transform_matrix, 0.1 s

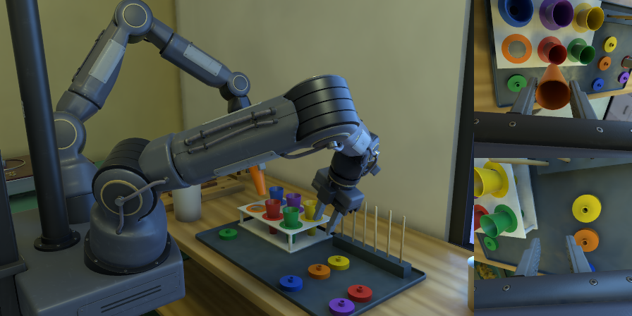R 517 -211 916, 0 40 -92, 0 -92 -40, 34. L 512 38 992, 0 -37 -93, 0 -93 37, 42. Base. Camera -244 -947 1380, 55 78 -28, 81 -58 -4
right matrix: 1.000 -0.005 -0.003 0.517 -0.003 -0.916 0.402 -0.211 -0.004 -0.402 -0.916 0.916; gripper: 0.034
left matrix: 1.000 0.004 0.000 0.512 0.004 -0.927 -0.375 0.038 -0.002 0.375 -0.927 0.992; gripper: 0.042
base: 0.000 0.000 0.000

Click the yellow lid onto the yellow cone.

right matrix: 1.000 -0.001 -0.002 0.527 -0.001 -0.970 0.243 -0.220 -0.002 -0.243 -0.970 0.902
left matrix: 1.000 0.003 0.002 0.520 0.003 -0.976 -0.218 0.050 0.002 0.218 -0.976 0.989; gripper: 0.037
